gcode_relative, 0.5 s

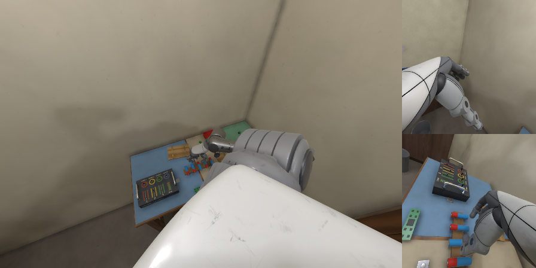R 344 -418 98, -3 6 -100, 86 52 0, 27, tips 15 21 122, 17 81 124, 7 47 80, -11 43 72. L 280 417 757, 50 -55 -67, -80 -59 -11, 104, tips 9 10 133, 25 -112 135, 6 -113 135, -11 -113 131. Base. Head -58 47. Camera 94 -66 823, 36 -57 -74, -84 -54 0

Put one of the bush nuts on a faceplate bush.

T1 G91 G1 X-39.0 Y-83.1 Z-8.9 A-1.6 B-0.6 C-19.7 S14.3
T1 M100 (thumb) 1.1 5.3 0.9
T1 M100 (index) 0.8 -6.7 0.6
T2 G91 G1 X-0.5 Y0.1 Z0.1
